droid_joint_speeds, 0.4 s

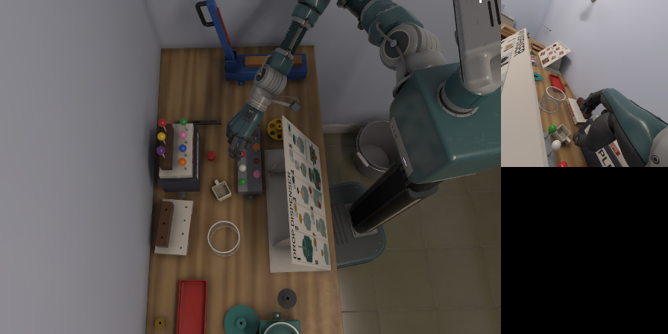R joints 36 75 -74 117 16 0 49, 447 -149 197, 27 38 -89, 66 59 45, 43, tips 15 17 124, 24 76 126, 6 76 125, -10 40 66, -21 39 59. Torso joints 874. Camera 514 282 1268, -7 -33 -94, -98 19 1

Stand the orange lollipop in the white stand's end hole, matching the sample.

[-0.26, 0.09, 0.10, -0.09, -0.30, 0.43, -0.48, 0.55, 0.000, 0.000, 0.000, 0.000, 0.000, 0.000, 0.000, 0.000, 0.000, 0.000, 0.000, 0.000, 0.000, 0.000, 0.000, 0.000]
